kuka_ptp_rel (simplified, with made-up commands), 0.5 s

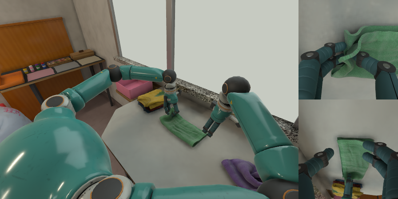R joints 114 76 -59 98 -79 87 50, 578 -198 126, 14 23 -96, -99 1 -14, 50, tips 0 -34 145, 12 33 147, -12 33 147. L joints 124 48 -80 79 -81 84 -35, 598 60 33, 0 -8 -100, -6 -99 8, 3, tips 0 10 143, 12 -11 146, -12 -10 145. Torso joints 278. Base. Camera 106 -402 598, 49 67 -56, 77 -63 -8

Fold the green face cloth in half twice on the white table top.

R: PTP_REL {A1 -0.65, A2 1.40, A3 0.49, A4 0.60, A5 0.56, A6 -0.45, A7 -0.80}
R: GRIP(50.3)
L: PTP_REL {A1 2.32, A2 -1.28, A3 0.96, A4 -1.42, A5 1.24, A6 2.36, A7 0.61}
L: GRIP(0.0)
L: SET_thumb({thumb_x 0.0, thumb_y -1.4, thumb_z -0.4})
L: SET_middle({middle_x 0.0, middle_y 1.6, middle_z 0.2})
